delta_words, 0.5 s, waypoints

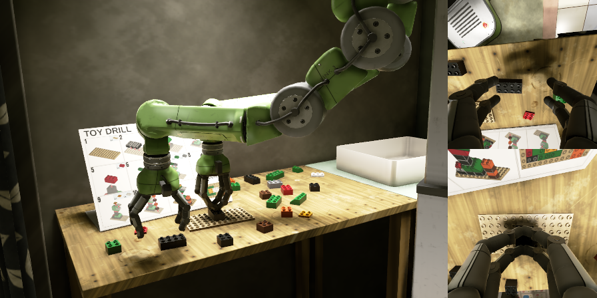R -43 382 1098, -2 100 0, 93 2 38, 0, tips 18 -5 143, 18 4 146, -18 6 144, -18 -3 144. L -163 357 893, -5 99 12, -94 0 -35, 80, tips 18 48 147, 18 -47 146, -18 -47 146, -18 48 146. Base. Camera 427, -1 20 98, 100 4 0

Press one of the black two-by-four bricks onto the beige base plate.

R right 4 up 6 away 1 tipaway 1 cw 1 tipright 1t500499503i500498500m500497502r500500502 L left 3 down 2 away 2 tipaway 0 open 1t500500500i500499500m500499500r500501500 B500500500
